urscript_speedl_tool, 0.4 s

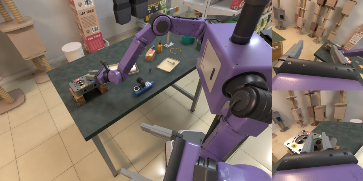R -329 561 718, -93 16 33, 33 -4 94, 30. L -22 330 145, -90 7 43, 42 -17 89, 94. Camera 695, -5 71 71, 100 8 0

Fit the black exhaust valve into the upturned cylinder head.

speedl(in_tool([0.054, 0.003, -0.018, 0.00, -0.10, 0.00]), a=5) # right
rq_move(175) # right
speedl(in_tool([0.000, 0.000, 0.000, 0.00, 0.00, 0.00]), a=5) # left
rq_move(0) # left
